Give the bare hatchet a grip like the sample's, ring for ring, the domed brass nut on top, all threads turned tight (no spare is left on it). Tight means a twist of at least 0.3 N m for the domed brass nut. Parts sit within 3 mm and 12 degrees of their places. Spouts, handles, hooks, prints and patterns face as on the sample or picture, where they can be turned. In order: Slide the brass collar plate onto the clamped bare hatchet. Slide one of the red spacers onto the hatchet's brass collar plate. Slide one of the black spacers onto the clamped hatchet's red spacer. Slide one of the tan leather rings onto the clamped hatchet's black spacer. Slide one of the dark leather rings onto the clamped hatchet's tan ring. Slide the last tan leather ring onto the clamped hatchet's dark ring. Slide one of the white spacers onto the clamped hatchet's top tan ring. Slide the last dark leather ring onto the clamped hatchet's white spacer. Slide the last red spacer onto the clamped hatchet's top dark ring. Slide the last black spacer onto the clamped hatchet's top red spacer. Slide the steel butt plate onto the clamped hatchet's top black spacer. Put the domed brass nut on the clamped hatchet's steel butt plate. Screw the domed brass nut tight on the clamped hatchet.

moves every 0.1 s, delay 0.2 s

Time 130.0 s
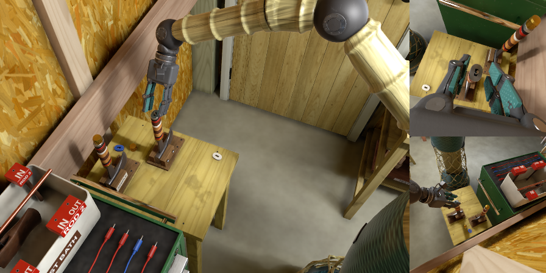C556 R463731441474579444409500542039e578637427

R495525530500512500503
R485533519500515500500
R479539511500516500500
R476541503500516501500
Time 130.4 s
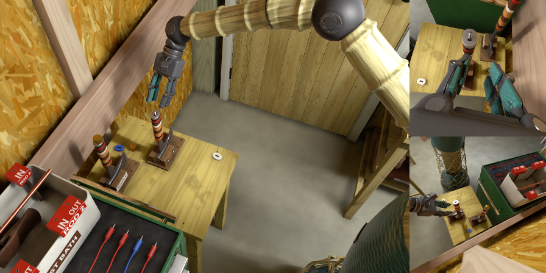C556 R461741454464578449418500557039e577643433

R473542496500515501500
R472542490500515501500
R471541487500514501500
R472540485500514501500
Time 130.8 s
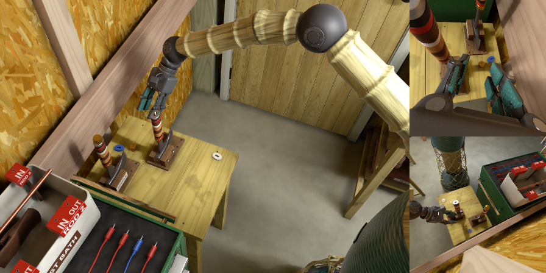C556 R450759454453578458433500574042e570654432

R472539485500514501500
R473537484501513501500
R475534485501512500500
R482527488500510500500
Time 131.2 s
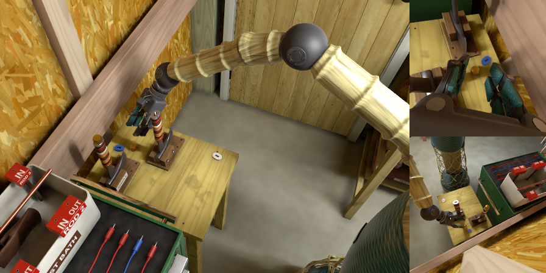C556 R437776449446577468449500586042e561665428

R488517493500508501500
R494508497
hold
hold
